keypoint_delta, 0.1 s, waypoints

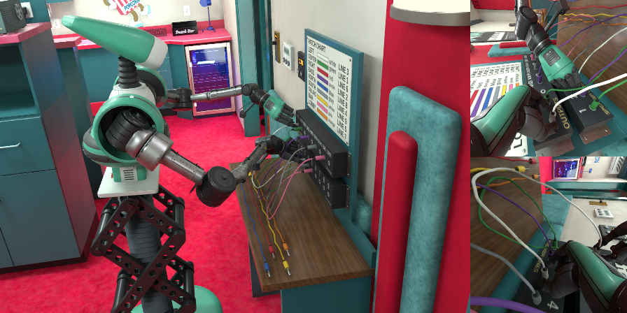R 197 704 1476, 79 61 10, -13 1 99, 12, tips 15 27 124, 15 66 125, 7 43 72, -9 40 64, -21 39 58. L 184 588 1566, 79 60 10, -13 1 99, 12, tips 15 -27 125, 15 -67 126, 7 -43 71, -10 -39 64, -21 -39 58. Base. Camera 1638, -3 41 91, 100 8 0

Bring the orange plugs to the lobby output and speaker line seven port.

R443442490499501495498501504t500500500i500500500m499501501r500500502l500500501 L443472479498501507500501499t500500500i500501500m500500503r500499501l500500502 B500500500
